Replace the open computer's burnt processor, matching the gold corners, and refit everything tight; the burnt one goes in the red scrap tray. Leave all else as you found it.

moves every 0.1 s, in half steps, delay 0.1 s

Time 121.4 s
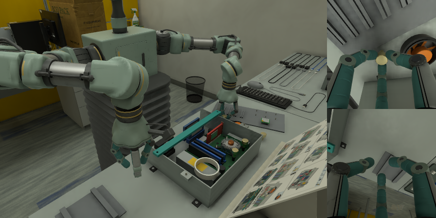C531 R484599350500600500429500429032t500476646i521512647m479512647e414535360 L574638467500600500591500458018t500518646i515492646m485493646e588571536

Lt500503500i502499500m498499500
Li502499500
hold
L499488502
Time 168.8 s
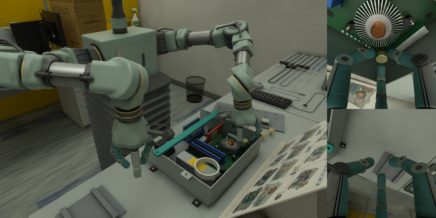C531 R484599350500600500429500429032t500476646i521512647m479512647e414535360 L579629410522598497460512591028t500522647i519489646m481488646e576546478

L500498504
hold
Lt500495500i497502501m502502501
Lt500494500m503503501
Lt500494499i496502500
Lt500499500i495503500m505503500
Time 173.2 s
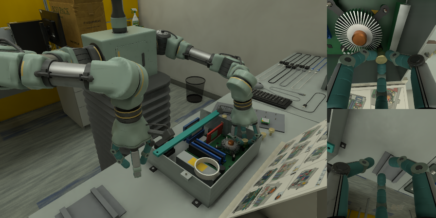C531 R484599350500600500429500429032t500476646i521512647m479512647e414534360 L579629410521598497516500599018t500516646i514491645m485492647e577583481

Lt500494497i493505497m507504496
Lt500501500i500500501m499500500
Lt500502500i501499500m498499500
Lt500503500i502499500m497498500
Li502499499
hold
Lm497498500
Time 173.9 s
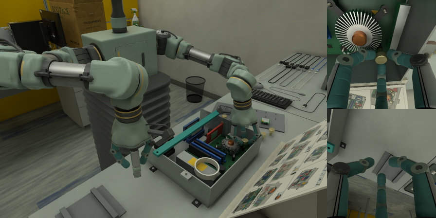C531 R484599350500600500429500429032t500476646i521512647m479512647e414535360 L579629411521598496516500599024t500520647i517489645m484491648e577583481

L501496503502504501500m496498499
L502492501509536500500i499501500e507462499
L502488501517580497500e513428500
L502484501524614496500m496497500e513416500
L498486499529630496500i498501500m496494501e506428492
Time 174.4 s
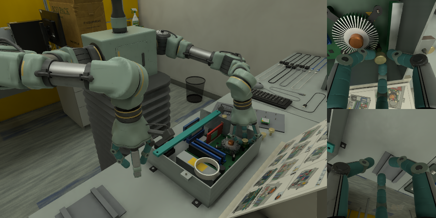C531 R484599350500600500429500429032t500476646i521512647m479512647e414534360 L579629411522598497533496594024t500520647i517489645m483494646e579578482

L499492502530636497500i498502500m496495502
L499494502530636497500i498502500
L500496504530634497500m501500501
L500496504529634496500i498502499m502502500
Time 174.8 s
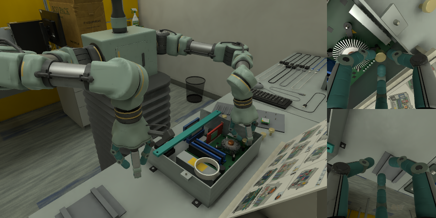C531 R484599350500600500429500429032t500476646i521512647m479512647e414535360 L579628410522598496585483550027t500520647i517489646m479488647e580567482

L498498504529634496500
L499496502529636496500
L499498502529636494500i500501500
L499496502529634494500t500501500i501499501m500499500
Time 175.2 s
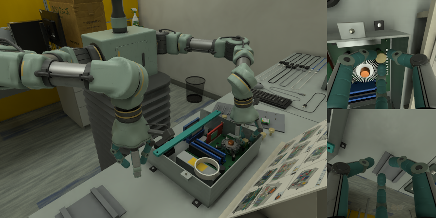C531 R484599350500600500429500429032t500476646i521512647m479512647e414534360 L579627410521598496590479461024t500520647i515490645m481489647e580561482

L498498504529634494500i502499501
L498498504529634496500i503499501m500500499e495486491
L500498504529634496500
L501498503529634496500
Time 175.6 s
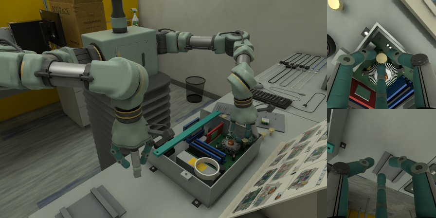C531 R484599350500600500429500429032t500476646i521512647m479512647e414534360 L579627410522598497533490406026t500521647i516490646m481489647e579555481

L501496503529634496500
L499496502529636496500
L498498504529636496500
L498498504529634494500
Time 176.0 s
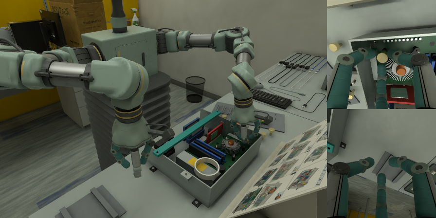C531 R484599350500600500429500429032t500476646i521512647m479512647e414534360 L579627410521598497455507411027t500521647i518490646m481489646e578551480

L498498504529634494500
L499496502529634496500
L501498503529636496500
L502502501529634496500i502499501
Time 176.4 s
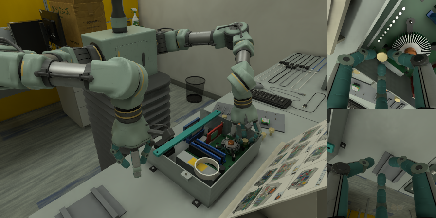C531 R484599350500600500429500429032t500476646i521512647m479512647e414534360 L579627411521598497406520473026t500521647i517490646m481489646e577547479

L501508503529634494500i503499501m500499500
L501510503529632496500i501499501
L500508504521598497500m499498501
L500504504512556499500
